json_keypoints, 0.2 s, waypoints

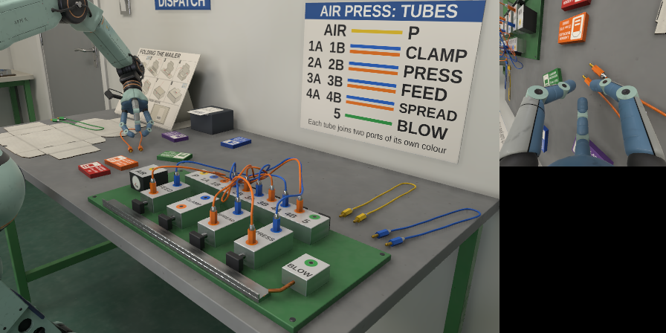R 494 1 45, -46 -56 -69, 44 54 -72, 26, tips 0 -21 147, 18 10 146, -19 10 146. Base. Camera -435 -1025 406, 79 51 -34, 54 -84 0
{"arm": {"points": [549.5, 67.4, 127.9, 484.2, -11.7, 61.5, 504.5, 13.0, 28.2], "thumb": [0.0, -20.8, 146.9], "index": [18.5, 10.5, 146.5], "middle": [-18.5, 10.2, 146.3]}, "base": [0.0, 0.0, 0.000]}

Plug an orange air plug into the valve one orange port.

{"arm": {"points": [547.8, 63.9, 110.3, 482.5, -15.0, 44.0, 501.6, 8.5, 11.9], "thumb": [0.0, -19.8, 146.9], "index": [17.5, 9.5, 146.5], "middle": [-17.5, 10.3, 146.3]}, "base": [0.0, -0.1, 0.000]}
